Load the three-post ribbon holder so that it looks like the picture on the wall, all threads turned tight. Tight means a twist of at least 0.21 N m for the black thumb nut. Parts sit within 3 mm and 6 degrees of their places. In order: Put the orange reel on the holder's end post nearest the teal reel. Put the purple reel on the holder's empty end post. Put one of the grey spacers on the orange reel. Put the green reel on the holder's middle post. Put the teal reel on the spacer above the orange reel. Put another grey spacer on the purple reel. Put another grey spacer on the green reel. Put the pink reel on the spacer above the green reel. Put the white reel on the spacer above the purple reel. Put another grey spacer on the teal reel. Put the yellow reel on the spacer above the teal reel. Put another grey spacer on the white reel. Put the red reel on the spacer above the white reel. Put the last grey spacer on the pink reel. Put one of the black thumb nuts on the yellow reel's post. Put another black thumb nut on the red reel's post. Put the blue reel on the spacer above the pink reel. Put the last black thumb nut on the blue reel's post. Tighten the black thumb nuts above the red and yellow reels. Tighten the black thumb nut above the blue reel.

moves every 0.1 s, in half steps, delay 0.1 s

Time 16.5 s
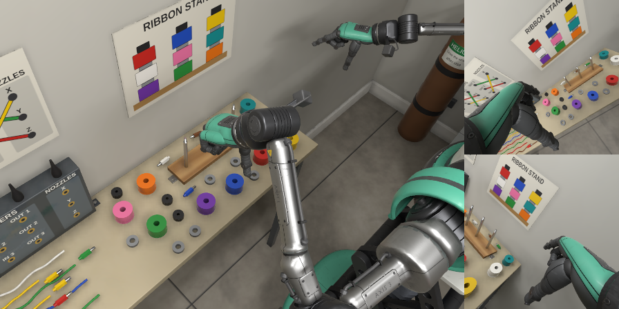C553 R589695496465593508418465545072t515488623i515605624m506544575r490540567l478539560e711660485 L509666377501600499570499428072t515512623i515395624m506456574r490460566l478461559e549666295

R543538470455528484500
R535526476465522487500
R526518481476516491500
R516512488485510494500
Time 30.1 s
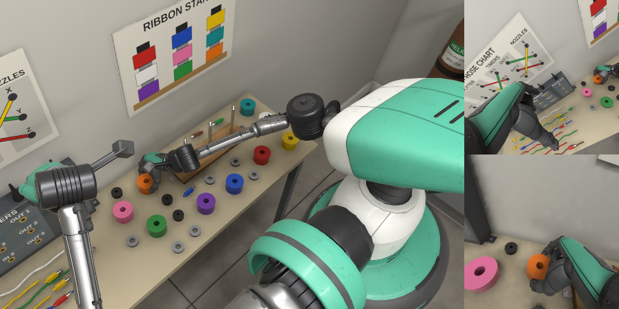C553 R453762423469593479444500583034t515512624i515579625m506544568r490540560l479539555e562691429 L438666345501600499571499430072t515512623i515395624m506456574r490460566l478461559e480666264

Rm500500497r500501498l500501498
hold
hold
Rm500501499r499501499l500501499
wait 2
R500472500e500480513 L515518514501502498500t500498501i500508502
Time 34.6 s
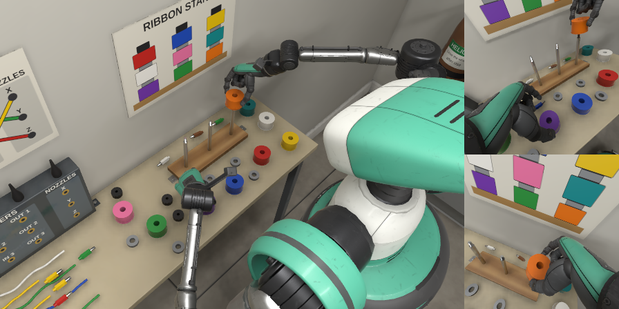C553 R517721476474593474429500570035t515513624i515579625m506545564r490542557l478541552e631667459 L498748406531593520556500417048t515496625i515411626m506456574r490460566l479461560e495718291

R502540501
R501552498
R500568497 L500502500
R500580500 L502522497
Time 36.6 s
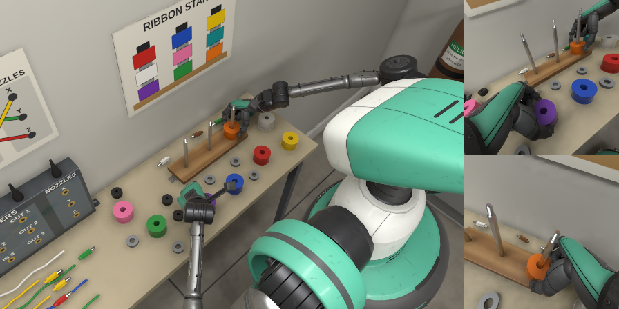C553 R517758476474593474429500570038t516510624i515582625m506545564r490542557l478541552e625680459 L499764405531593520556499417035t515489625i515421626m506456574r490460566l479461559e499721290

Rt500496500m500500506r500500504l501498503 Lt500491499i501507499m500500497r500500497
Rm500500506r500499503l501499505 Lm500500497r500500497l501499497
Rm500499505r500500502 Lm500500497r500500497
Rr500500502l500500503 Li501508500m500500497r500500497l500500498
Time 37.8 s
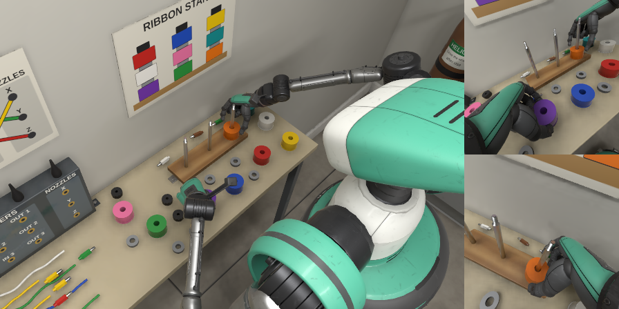C553 R517750476476593474425500566046t516504624i515588625m506543574r490541566l479539559e625677459 L499757405531593520556499417034t515488624i515421626m506455565r490459558l478459552e498721290

R500392497504474498500 L487400513
R499396492504474498500e508462503 L478406521
R504412485502474497500 L469414534
R510428475502472497500t499503500i500497500 L461420543
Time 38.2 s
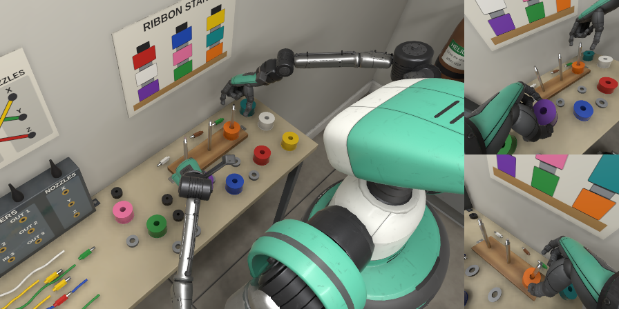C553 R517729475482595473415499552046t516505624i515588625m506543574r490540566l479539559e629669460 L496737409531593520556499417034t515488624i515421626m506455564r490459558l478459552e492718296

R517450462504470498500t499509500i500492500 L451428553
R521466453504470498500t500502500i500498500 L443434560
R527488440504470498500t500507500i500494500m500500498r500500498l500500499 L439440566
R531504431504470498500t500503500m500501500r500500501l500500501 L436444569
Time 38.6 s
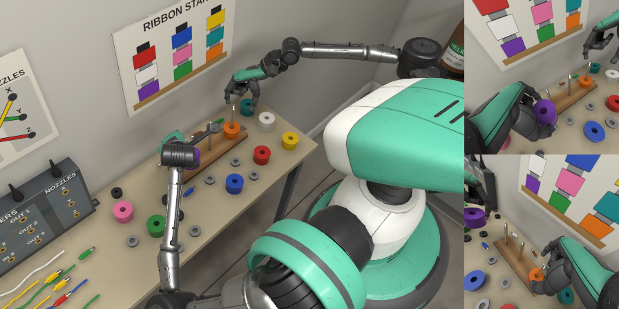C553 R521720467490596473406499534039t515510624i515584625m506543574r490540566l479539559e632666459 L485723420531593519556499417034t515488624i515421626m506455564r490459558l478459552e486714310

R537524420505468496500t500504500i500495500m500500501r500500501l500500501 L440456565
R539536414506468499500t500499500i500499500m500500501 L447472555
R539550417506468499500t500504500i500495500m500500499r500500499l500500499e523504493 L465500536t501492500r500499500
R534558423504470498500t500501500i500499500m501500500r500499500l501500500 L484520518
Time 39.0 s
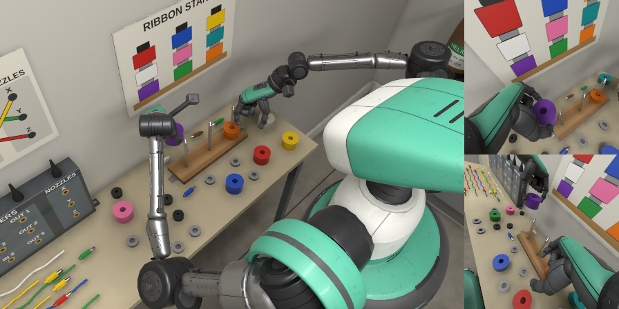C553 R529726451496597476401499512034t515513624i515579625m506544574r490540566l478539560e638667458 L473715433531593519555498417034t515488624i515421626m506455564r490459558l478459552e482707325

R529566436504470498500t500503500i500497500m501500500r500500499 L495522504
R523574447506470499500t500501500i500502500m500500501r500500501
R518582461504472501500 L500502500
R512584471504476501500
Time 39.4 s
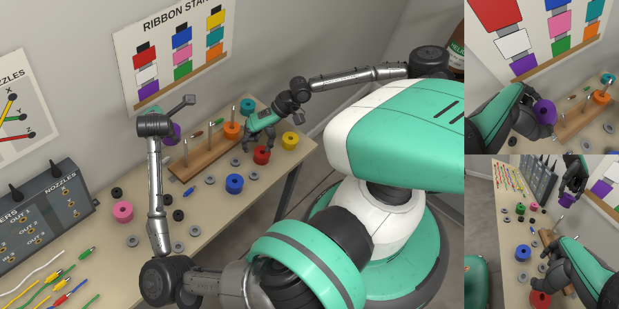C553 R535740438502598480400500490030t515516624i515577625m507544574r490540566l479539560e639669457 L472718434531593520556499417034t515488625i515421626m506455564r490458558l478459552e483707327

R508574483503480500500
R503558492503486500500
R501532498
R502510501502498501500
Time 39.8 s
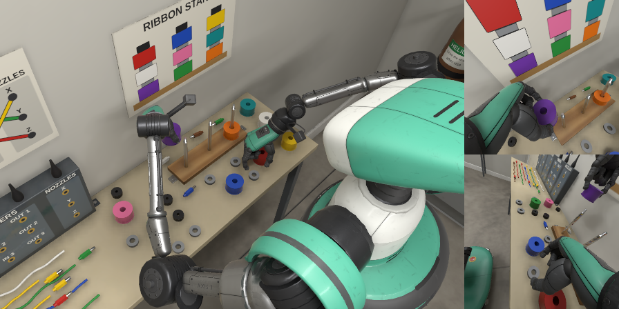C553 R536754436505598482402501478031t515516624i515578625m506544574r490540567l479539560e635675457 L472719434531593520556499417034t515488625i515421626m506455564r490458558l478459552e483707327

R500498500
hold
hold
hold
L520504510
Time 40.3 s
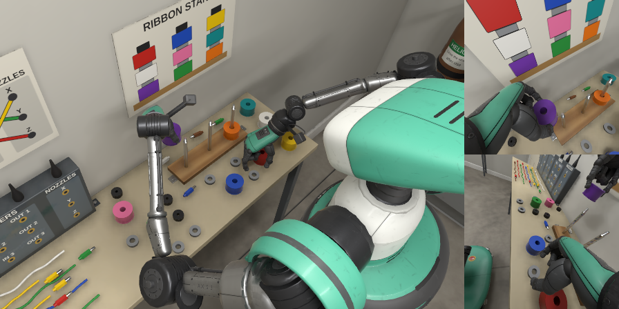C553 R536755436504598483403500478031t515516624i515578625m506544574r490540567l479539560e635675457 L472719434531593520556499417034t515488625i515421626m506455564r490458558l478459552e483707327

L538510519
L547516524
L541518522
L527524514
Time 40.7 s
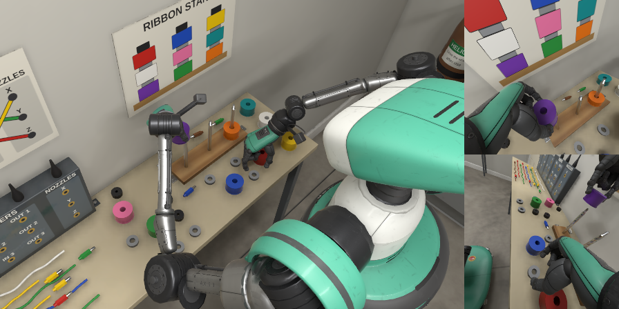C553 R536755436504598483403500478031t515516624i515578625m506544574r490540567l479539560e635675457 L479721437531593520556499417034t515488625i515421626m506455564r490458558l478459552e485709329

L509530505
L500536500
L498540499
L498552499
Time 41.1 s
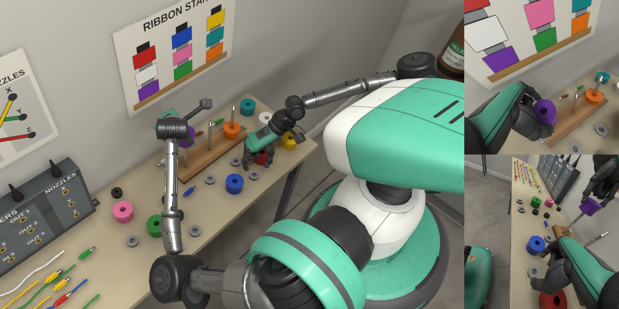C553 R536755436504598483403500478031t515516624i515578625m506544574r490540567l479539560e635675457 L482728439531593520556499417034t515488625i515421626m506455564r490458558l478459552e487711329

R502504501 L500566500
R500518503 L500580500t502492500i500508499
R496534505 L500586500e515516484
R496546505 L498588499
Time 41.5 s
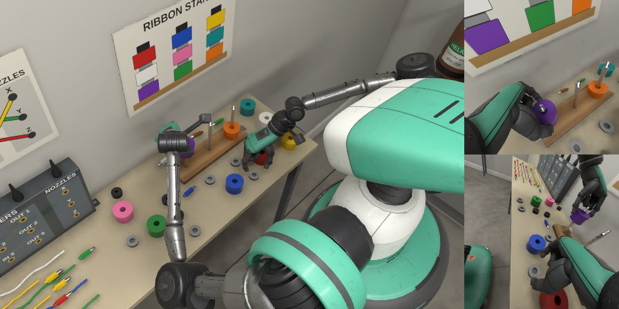C553 R536757436504598483403500478031t515516624i515578625m506544574r490540567l479539560e634676457 L482742439531593519556499417034t516488625i515421626m506455564r490458558l478459552e490715327

R499546502t500503500i500497500 L498582499
R501540498t500504500i500496500m500500499r500500499l500500499 L501568498
R502528501t501508499i501493499m500500497r500500497l500500498 L500546500t499492499i501507499
R500514500t500501500i500498500m499500500r500500499l499500500 L500524500
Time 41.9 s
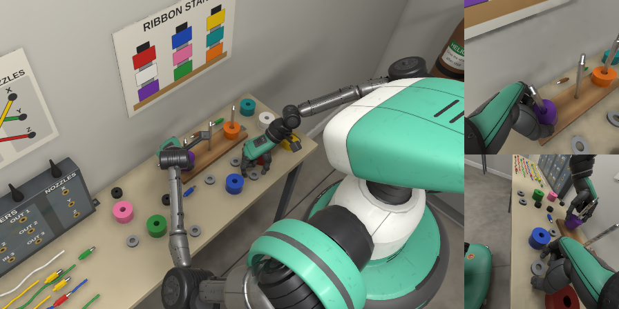C553 R536766437504598483403500478026t515519624i515575625m506544574r490540566l479539559e631679457 L482757439531593519556499417034t517488625i515422626m506455564r490458558l478459552e493718325

R500504500i500501500m500500501r500500501l500500501
hold
Rt499498500
Rt499497500i499502500
hold
Ri499503501
R500506500t499497501
Rt500504500i500496500 Lt500496500i500504500
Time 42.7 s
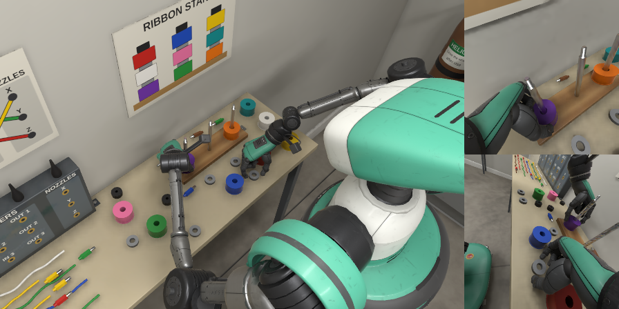C553 R536766437504598483403500478025t515519624i515574625m506544574r490540566l479539560e631680457 L482760438531593520556499417034t516488625i515421625m506455564r490458558l478459552e494718325

Rt500505500i500495500 Lt500501500i500501500
R503506500 Li500499500
Rt500505500i500495500 Lt500502500i500498500
Rt500505500i500494500 Lt500502500i500498500
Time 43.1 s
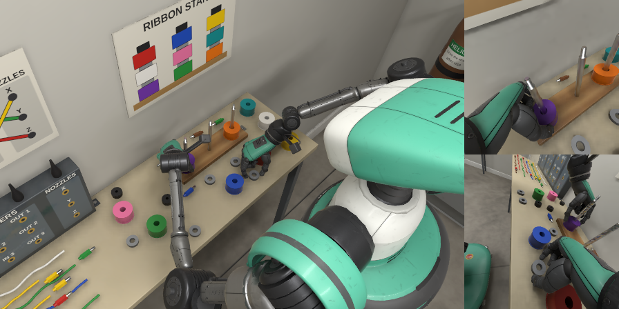C553 R535766437504598483403500478022t515521624i515572626m506544574r490540566l479539560e630680457 L482760438531593520556499417037t516489625i515420625m506455564r490458558l478459552e494718325

Rt500505500 Lt500503500i500497500
Rt500502500i500497500 Lt500506500i500492500m500501504r500501502l500501502
Rt500504499i501492498m500500499r500500499l500500499 Lm500500506r500502504l501503503
Rt500507498i501490497m500500497r500500497l500500497 Lm500501507r500503504l501502504
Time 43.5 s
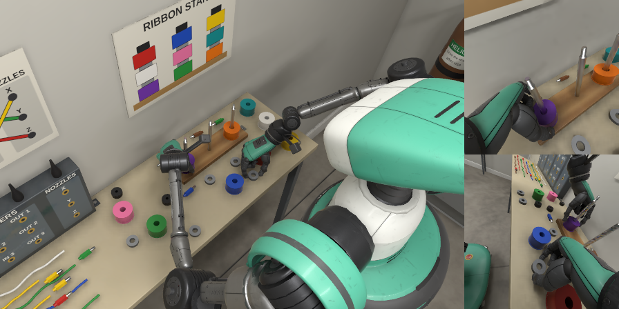C553 R535766437503599483403499478018t515524625i515571626m506544574r490540566l479539560e631680457 L482759438531593520556499417044t515494625i515414626m506456567r490458559l478459553e494718325

Ri501490498l501500497 Lm500500505r500502503l501502503
R503500500m500500497r500500497 L500500500t499500500m500500504r500500502l500500502
R503488500t500507499m500500497r500500497l501501497e503488502 Lr500500502l500500502
R503482500m500500497r500500497e503486502 Lr500500502
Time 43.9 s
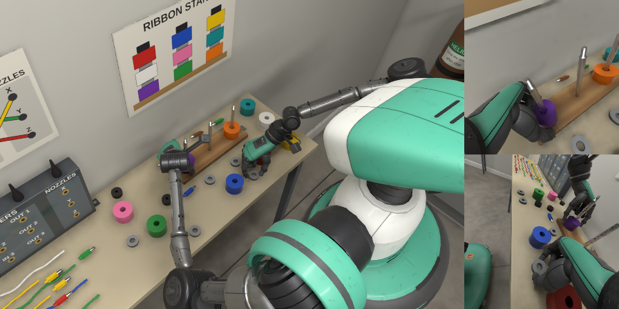C553 R536766437504598483403500478017t515525624i515569626m506544570r490540563l479539557e631680457 L482760438531593520556499417047t515496625i515411625m506456573r490460563l479461557e494718325

R499484502t500505499i500494499m500500497r500500497l500500498 Lr500500502l500500502
Ri500495499r500501498l500501499
Lr500499501
Ri501495499r500501500 Lr500499501
R500486500500502500500m500500501l500500501 L500488497
